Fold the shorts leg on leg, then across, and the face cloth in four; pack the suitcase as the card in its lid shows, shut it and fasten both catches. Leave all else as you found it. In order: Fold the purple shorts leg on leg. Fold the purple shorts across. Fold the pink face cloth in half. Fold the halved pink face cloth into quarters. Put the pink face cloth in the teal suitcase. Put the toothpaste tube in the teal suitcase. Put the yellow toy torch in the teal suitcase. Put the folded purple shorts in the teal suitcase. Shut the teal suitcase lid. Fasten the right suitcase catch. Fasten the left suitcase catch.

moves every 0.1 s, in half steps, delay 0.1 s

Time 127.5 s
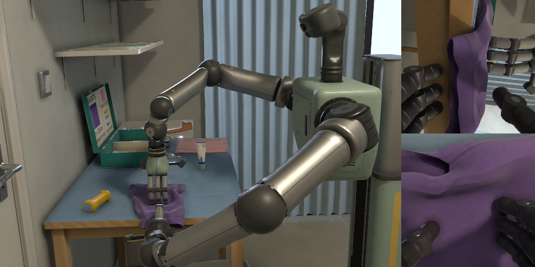C514 R462638588500600500502500400059t500460645i523538647m500537647r477538647e511540638 L467643548500509600500400509051t500534645i523466647m500466647r477466647e529589445

Rt500499500 Lt500500501i500501500m500501500r500502500
Lt500498500i500502500m500501500
Ri500500499m500502500 Lt500493499i500504500m500504500r500504500
L502498502t500499500i500503500m500503500r500503500
Lt500496500
Lt500500501i500501500r500501500
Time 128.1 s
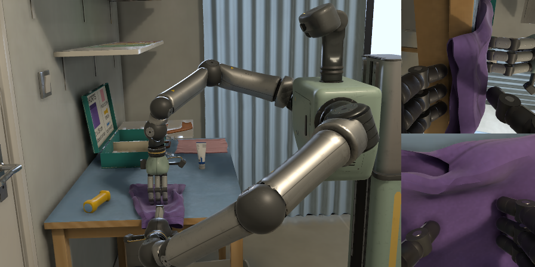C514 R462638587500600499502499400059t500460645i523538646m500538646r477538647e511540637 L467643548500509600500400509040t500528644i523471646m500470646r477471647e529589445

hold
Ri500500501 Lt500497500i500502500m500502500r500503500
Rr500499499 L502496502t500498500i500501500m500501500r500501500
Li500504500m500504500r500504500
Lt500496499i500502500m500502500r500502500
Rr500499500 Lt500490497i500505499m500505499r500505499
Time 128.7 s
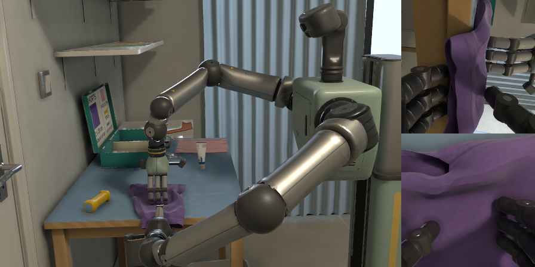C514 R462638587500600500502500400059t500460645i523538647m500538646r477538646e511540637 L467642548500509600500400509035t500526645i523474646m500473646r477474646e529589445

Lt500501500i500502500m500502500r500501500
Lt500498500r500502500
Lt500494499i500503500m500503500r500504500
Rm500502501r500499501 Lt500501501i500502501m500502501r500502501
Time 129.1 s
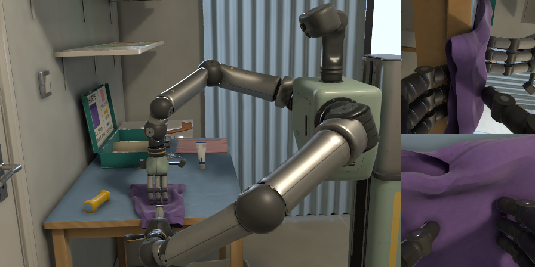C514 R462638588500600500502500400059t500460645i523538647m500538646r477538646e511540637 L467642548500509600500400509027t500521644i523477646m500476646r477477646e529589445

Lt500498500i500502500m500502500r500501500
Lt500501501r500501500
Lt500501501
Lt500496499i500503499m500503499r500503499
Lt500489496i500506498m500506498r500506498
Lt500485494i500508498m500508498r500508498
Li500507498m500507498r500507498
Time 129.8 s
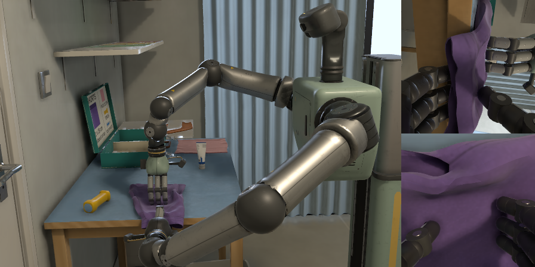C514 R462638588500600499502499400059t500460645i523538647m500538647r477538647e511540638 L467643548500509600500400509019t500517644i523481645m500480645r477482646e529589445

Ri500499500r500499500 Lt500492497i500505499m500505499r500505499
Rm500503500 L502496502t500495499i500504500m500504500r500504500
Rt500499500 Lt500495499i500503500m500504500r500503500
Li500503500m500505500r500503500
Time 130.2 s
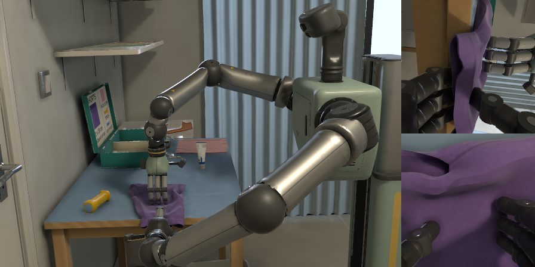C514 R462638587500600499502499400059t500460645i523538647m500538647r477538647e511540638 L467642548500509600500400509004t500508640i523488644m500486645r477488644e529589445

Rt500499500 L500498500t500494498i500504499m500506498r500504499
Rt500499500m500502500 Lm500507498
Rt500499500 Lt500494498r500503499
Rt500499500 L502498502t500493498i500502500
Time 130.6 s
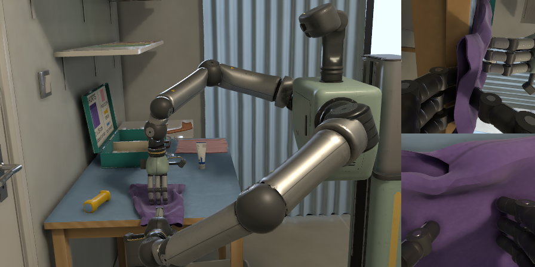C514 R462638587500600499502499400060t500460645i523538647m500538647r477538647e511540638 L467642548500509600500400509003t500507641i523491644m500486645r477491644e529589445

Rt500499500 Li500502500r500503500
Rt500500501 Lt500493497i500503500m500508498
Rt500500501 Lt500493497
Rt500499500 Lt500492497m500509498r500503499
Rt500500499m500501500 Li500503499r500503499
Rr500499499 Lm500510497r500504499
Lt500491496i500503499
Lm500511497
Rt500499500 Lr500503499
Rr500499500 Lr500503499
R504502503 Li500503500m500511496
R504486503t500499501r500499501
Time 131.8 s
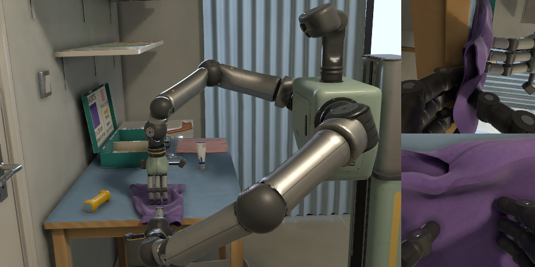C514 R462638587500600500502500400059t500461644i523538647m500538646r477538646e511540637 L467642548500509600500400509003t500506642i523494644m500486647r477495644e529589445

R503468504t500500501m500500501r500500501 Lt500490495i500503499r500503499
R505454505500498500500m500499500
R507450507500496500500t500501500 Lm500512496
R509450507500494500500e512468502
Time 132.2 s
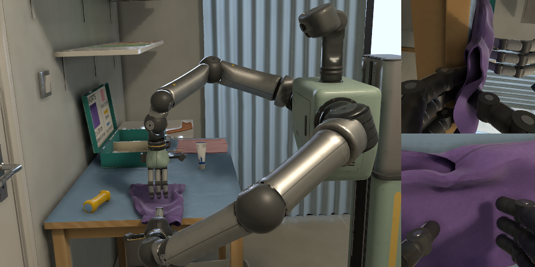C514 R463631588500600500502500400060t500460645i523537647m500538647r477538647e512537638 L467642548500509600500400509002t500506642i523496644m500486647r477495644e529589445

R509452511500494500500
R514458516500492500500t500501500m500499500r500499500
R519460523500488502500 L502496502
R527460528500484502500 L502486502498500502500
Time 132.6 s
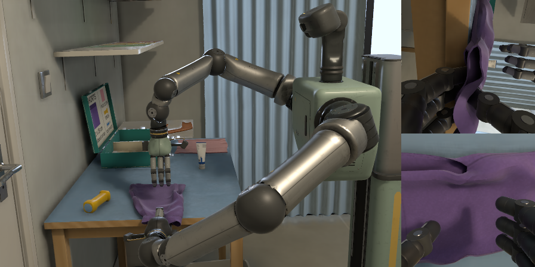C514 R465621592499600500510500400058t500461645i523537647m500537647r477537647e517529643 L467642548500509600500400509002t500506642i523496644m500486647r477495644e529589445

R532460535500482502500 L502476502494500501500
R537464541502480502500i500499500 L502470500492500499500
R542466546501476504500 L502466500490498499500
R546466549501474504500e545470554 L502462502490500501500
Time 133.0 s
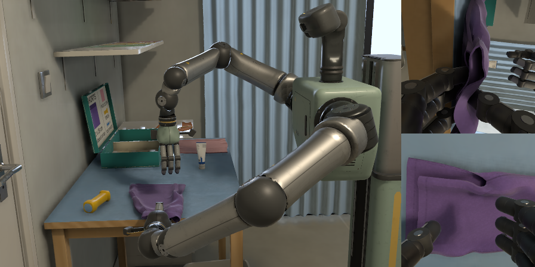C514 R472614598497600500523501403057t500461645i523537647m500537647r477537647e521525650 L467637548500513599500401513002t500506642i523496644m500486647r477495644e529585444

R548466551501474504500e554458548 L501462504490500501500
R550470551501474504500t500501500m500499500r500499500e554466548 L501462504490500501500e495456495
R550472547501476504500e550482551 L502458502490500501500
R546474545501478504500e548492551 L501456504488500500500
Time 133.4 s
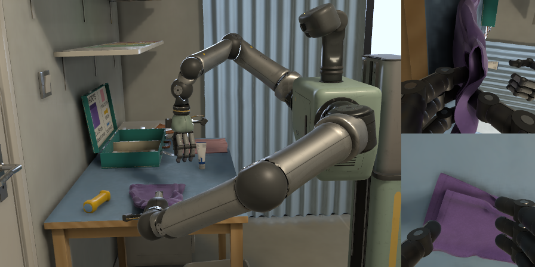C514 R482607609493600500541503409057t500462645i523536647m500537647r477537647e533517662 L467629549499521598500402521002t500506642i523495644m500486647r477495645e529575441

R546476545501478506500e548496549 L501456506486500500500
R545478540501480506500t500504500i500498500m500498500r500498500 L501456508486500500500
R545480538503480506500t500501500i500499500m500499500r500499500 L501454510486502500500
R546482536503482506500 L500452512486502500500r500503499
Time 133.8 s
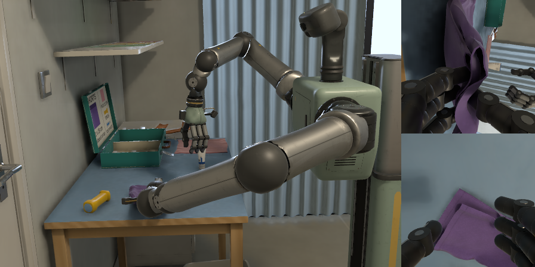C514 R492602618488599499555506417054t500463645i523536647m500535647r477536647e545516673 L467620550499531595500405531002t500505642i523495644m500485647r477495645e529566440

R544484534503484508500i500499500r500499500 L502452516486500500500
R544484532503484508500 L502450518486500500500
R542486530503484508500 L502450518484500500500
R540488530503486506500 L499450520484500500500
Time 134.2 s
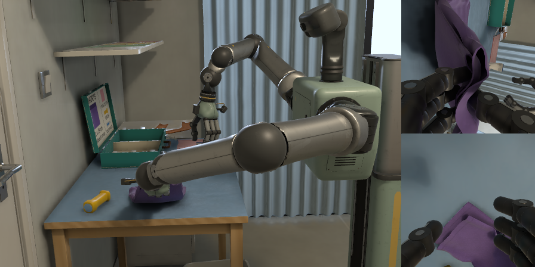C514 R501599625482598500565512425054t500463645i523535647m500535647r477535647e556519683 L467611553500541591500409541002t500505642i523495644m500485648r477495645e528556441

R539490527503488506500t500501500m500499500 L501450522486500500500
R535492523503488506500 L499450522486500500500
R532492518503490506500e535516523 L499448522486500500500
R519494511e521506511 L499448522486500500500
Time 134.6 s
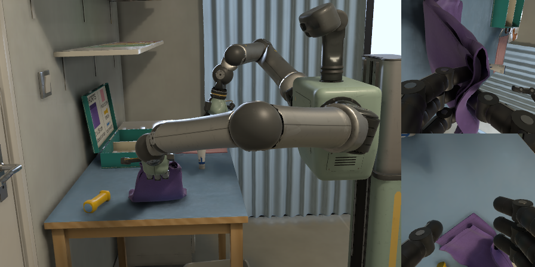C514 R508597631477597500571517432053t500464645i523535647m500535647r477535647e565524690 L466600558500551586500414551002t500505642i523495644m500485648r477495645e527547445

R508498503 L501448520488500500500
L499448520488500500500
L499450520490500501500
L501450520490500501500
